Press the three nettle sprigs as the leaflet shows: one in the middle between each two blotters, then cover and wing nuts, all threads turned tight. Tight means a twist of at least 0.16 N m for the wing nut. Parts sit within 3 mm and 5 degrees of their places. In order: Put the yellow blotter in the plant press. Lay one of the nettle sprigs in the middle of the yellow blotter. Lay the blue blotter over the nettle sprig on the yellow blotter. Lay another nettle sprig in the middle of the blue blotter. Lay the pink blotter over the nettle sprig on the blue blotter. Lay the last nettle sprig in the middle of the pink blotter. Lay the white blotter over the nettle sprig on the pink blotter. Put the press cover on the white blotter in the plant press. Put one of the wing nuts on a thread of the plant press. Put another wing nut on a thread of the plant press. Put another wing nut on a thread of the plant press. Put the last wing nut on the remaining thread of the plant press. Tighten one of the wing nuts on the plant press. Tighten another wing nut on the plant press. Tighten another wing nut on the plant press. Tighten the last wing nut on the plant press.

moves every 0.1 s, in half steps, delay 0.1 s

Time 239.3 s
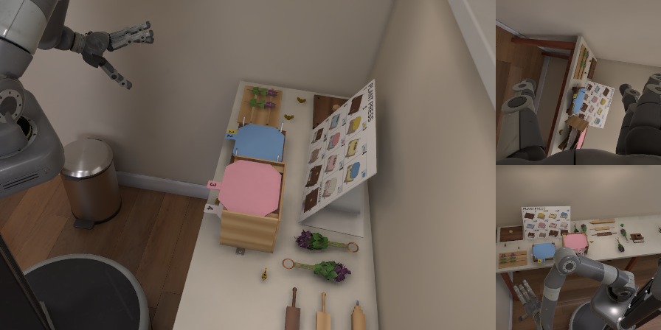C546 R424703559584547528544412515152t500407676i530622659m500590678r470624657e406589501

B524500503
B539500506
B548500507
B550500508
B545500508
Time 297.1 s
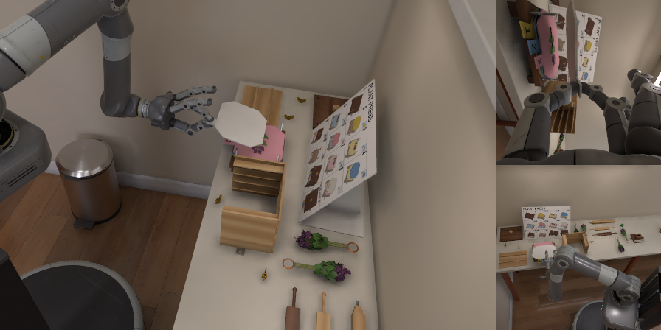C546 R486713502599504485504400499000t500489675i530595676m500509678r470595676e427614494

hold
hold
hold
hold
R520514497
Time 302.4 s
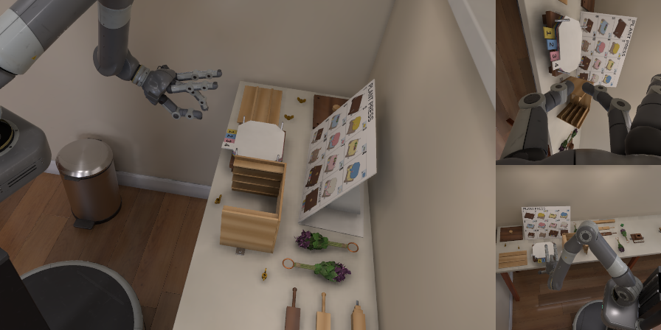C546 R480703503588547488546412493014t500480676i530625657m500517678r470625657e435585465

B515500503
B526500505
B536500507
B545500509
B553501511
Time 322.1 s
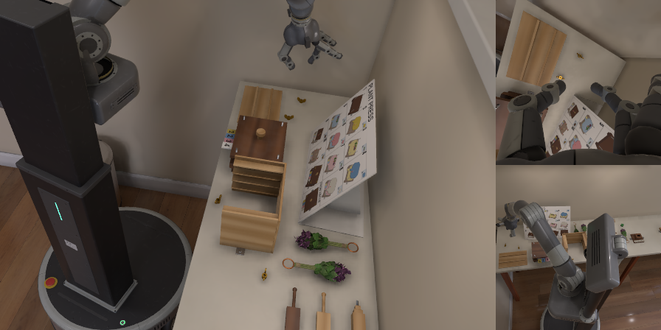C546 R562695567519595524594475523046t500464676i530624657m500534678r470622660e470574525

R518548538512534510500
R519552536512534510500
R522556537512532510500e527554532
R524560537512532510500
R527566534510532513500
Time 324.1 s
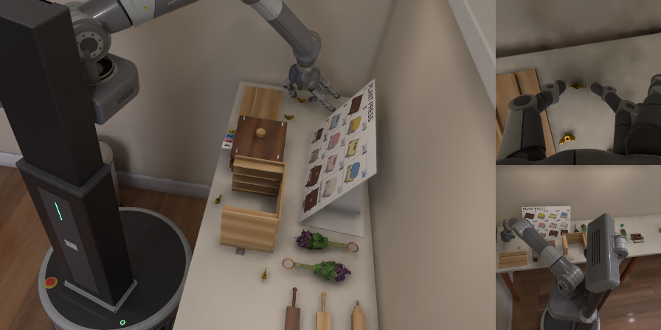C546 R573744584514594531594497466046t500464676i530624657m500534678r470622660e490617539

hold
R500504500
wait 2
Rt500504500m500495500r500503497
hold
Rt500505500
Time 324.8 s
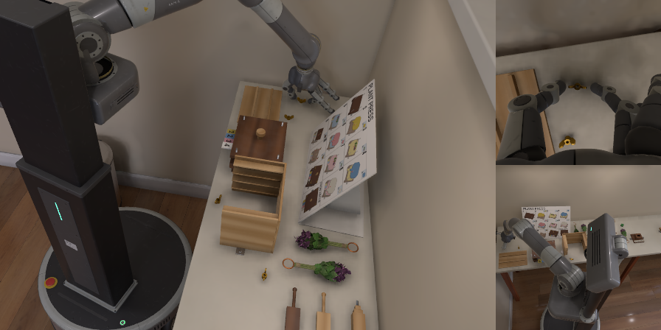C546 R573746585514594531594497466043t500465676i530624657m500532678r470622660e490619539

Rt500505500m500495500
Rm500495500
R502502500t500505500m500495500
R502494500t500505500m500495500
R500482500t500501500m500499500
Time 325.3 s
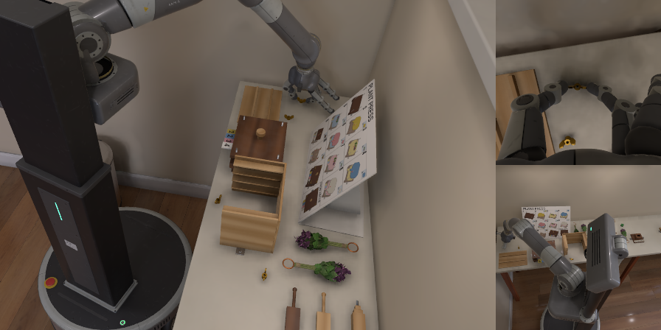C546 R573746585514594531594497466033t500470676i530624657m500526678r470621660e490619539

R498466500t500505499i500497502m500490497r500502498
R500452500t500509497i500493506m500484494r500497502
R500440500t500506498i500492506m500490496r500493505
R500428500t500507498i500492506m500490497r500492506
R500422500i500492506r500495503
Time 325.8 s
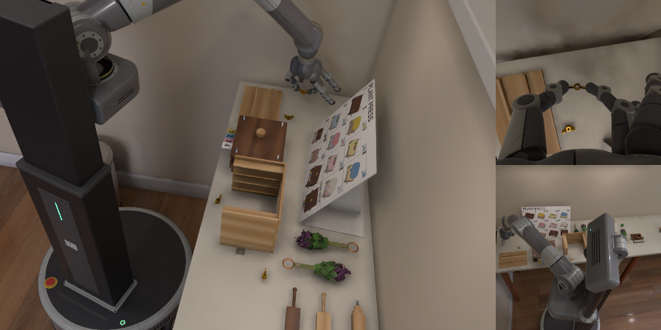C546 R573733585515594531594497466030t500470676i530617663m500524677r470612667e488611539

R495424495i500492505r500499501
R475440467498492500500i500492505r500501499
R454458438498484500500t500508498i500492505m500489497r500502498
R450466420498484500500i500492505
R455470416498486500500t500509497i500492505m500486496r500503498
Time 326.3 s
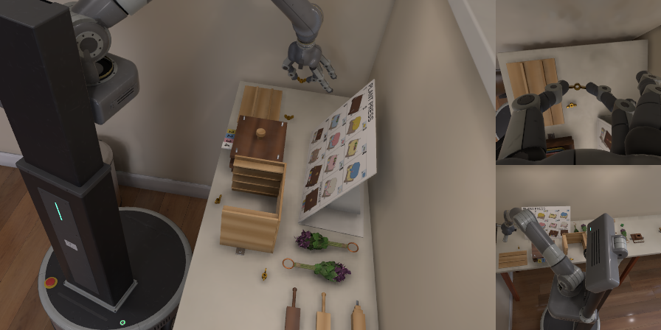C546 R567718578514594531596496471030t500470676i530607670m500524678r470605672e482594534

R459474413498488502500t500511497i500491504m500484495
R462476409498490502500t500512496i500493503m500482494
R466480406500492502500t500513496i500495502m500480493
R468482406500492502500t500515496m500478492
R470486405500494502500r500503498
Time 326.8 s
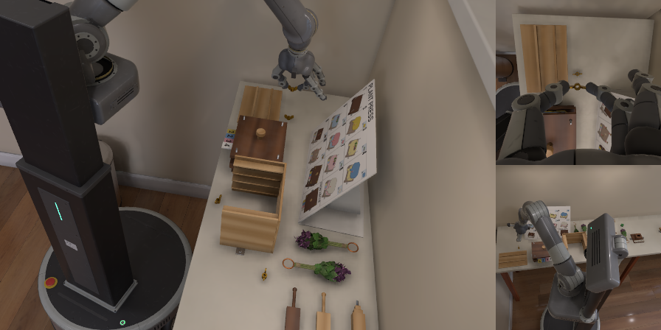C546 R556710553511594532598495481029t500471676i530596675m500524678r470605672e477578518

R472490405500496502500
R474494403
R478500408500500502500
R486522445
R495544482500500502500t500512496i500499501m500481493
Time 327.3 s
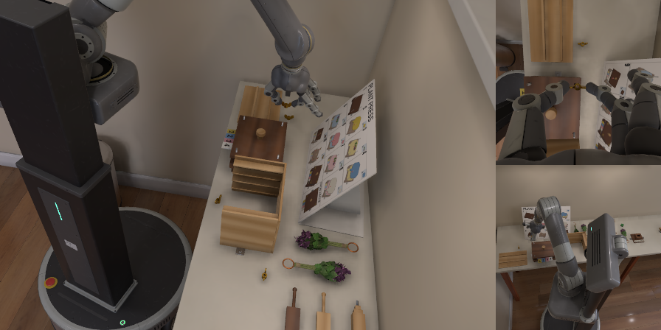C546 R548708525509594533599496484029t500471676i530595676m500524678r470605672e474571503

R500554502t500513495m500479492
R502550502t500509497m500485495
R498530500t500507497m500488496
R498508500500500500500t500506498i500499500m500490497
hold
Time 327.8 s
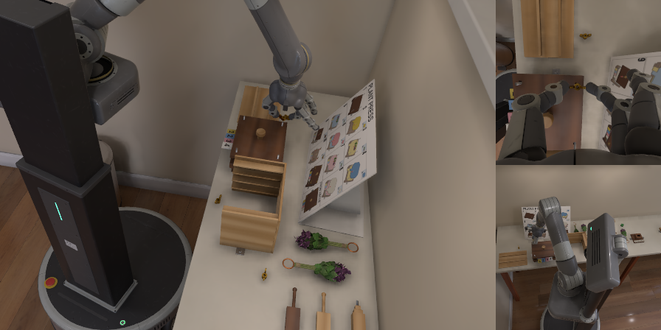C546 R548720524508594533599497484030t500471676i530594677m500524678r470605672e481577501

hold
R500508500i500501500
R498518500500498500500
R498518500
R500516498
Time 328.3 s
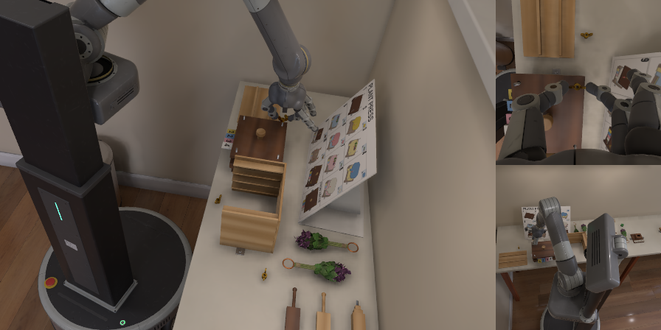C546 R548722525508594533599497485030t500471676i530595677m500524678r470605672e482578501

R500516498
R500518498t500509498m500488497
R500516498t500511498m500486496
Rt500512497m500483494
Rt500509498m500484495
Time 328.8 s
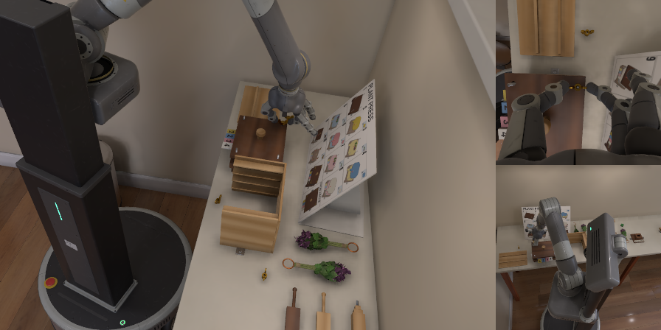C546 R548725524508594533599497485030t500471675i530594677m500525678r470605672e484581500

Rt500507498m500486496
Rt500506498m500488496r500502499
R500500500t500502499m500496499r500501500
Rt500499500m500501500
Rt500498500m500502500
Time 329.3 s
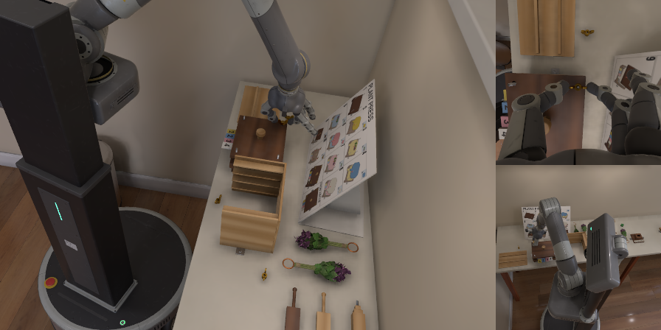C546 R548725524508594533599497485031t500471676i530594677m500525678r470606672e484581500

Rt500497500m500503500
Rt500496500m500504500
Rt500494500i500515492m500507499r500509494
Rt500496500i500522487m500505499r500515489
Ri500523486m500503500r500512491
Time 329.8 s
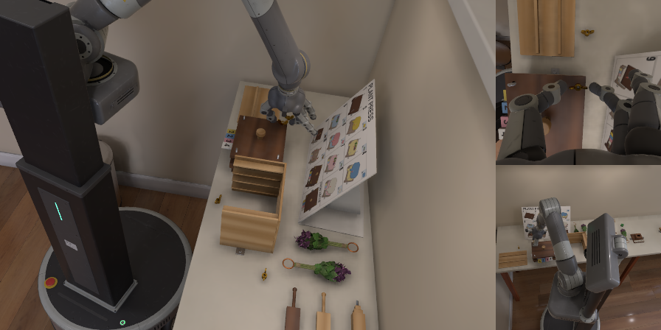C546 R548725524508594533599497485043t500466676i530601674m500532678r470608670e484581500

Ri500516489r500506495
Ri500510492r500505496
Ri500505495r500506495
R500498500i500503497
R500486500i500505496r500505496
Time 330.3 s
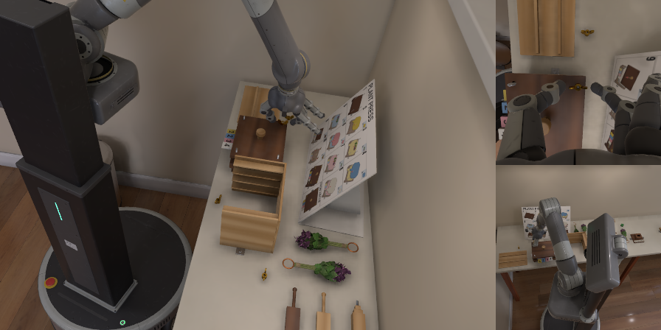C546 R548725524508594533599497485046t500464676i530621661m500534678r470617663e484581500

R500470500i500503497r500505496
R498456500i500505496
R498448500i500502498r500505495
R500434500
R503428506500498500500
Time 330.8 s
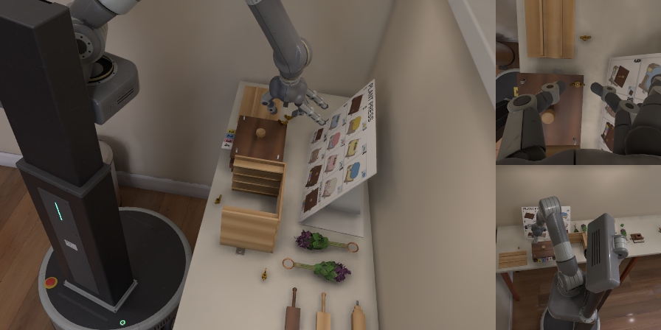C546 R548714524508594533599497485046t500464676i530624657m500534678r470623659e479575501

R513444532497486494500
R523466561493472491500
R529482571490466489500
R527490563492466489500
R524494551492466489500
